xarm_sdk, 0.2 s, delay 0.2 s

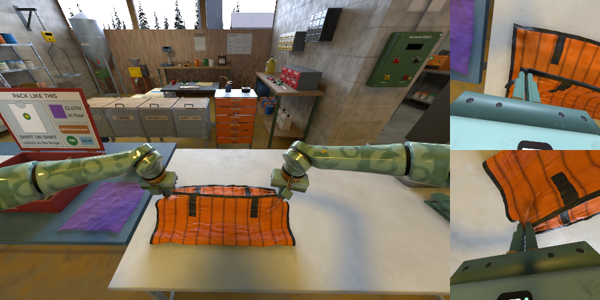R 528 -217 113, 14 -1 -99, 24 97 3, 4. L 536 223 115, 23 0 -97, 0 -100 0, 4. Base. Head 0 35. Camera 158 0 581, 82 0 -57, 0 -100 0
right.set_servo_cartesian([528.0, -216.7, 112.8, 178.5, 7.8, 165.7])
right.set_gripper_position(33)
left.set_servo_cartesian([536.3, 222.7, 115.3, -179.8, -13.3, -0.1])
left.set_gripper_position(32)
base.move(0.0, 0.0, 0.0)
head.move(-0.1, 34.9)

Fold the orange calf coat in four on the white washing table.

right.set_servo_cartesian([561.6, -217.3, 86.2, 179.0, 8.6, 167.2])
right.set_gripper_position(0)
left.set_servo_cartesian([571.5, 222.7, 88.5, -179.8, -16.7, 0.4])
left.set_gripper_position(0)
base.move(0.0, 0.1, 0.0)
head.move(0.0, 35.1)
